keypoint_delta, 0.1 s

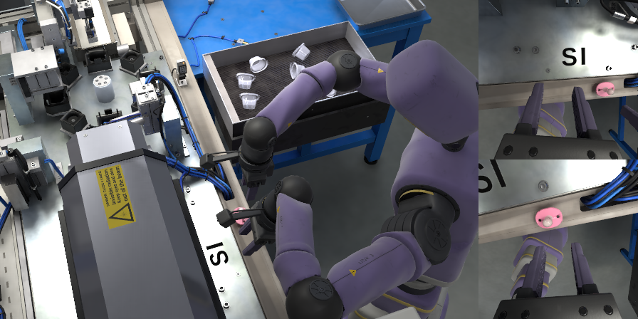R 26 1038 704, -10 99 -3, -24 1 97, 30. L 21 1001 556, -44 90 -2, -16 -6 99, 34. Camera 1181, 0 80 60, 100 -1 0

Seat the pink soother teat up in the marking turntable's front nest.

R526487540502501500502501500 L502509534493497499494497499
